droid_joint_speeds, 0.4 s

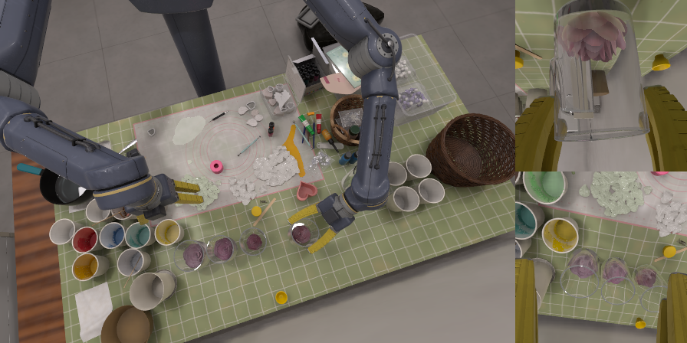R joints 84 10 -80 72 122 -120 84, 675 0 282, 0 0 -100, -30 95 0, 110. L joints 59 45 -71 58 141 -57 -60, 754 338 117, 39 -68 -61, 87 50 0, 77. Camera 795 225 931, -29 -1 -96, 5 100 -3

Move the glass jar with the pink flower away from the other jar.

[0.00, 0.00, 0.00, 0.00, 0.00, 0.00, 0.00, 0.00, -0.07, -0.04, 0.12, -0.28, 0.12, -0.21, -0.18, 0.40]
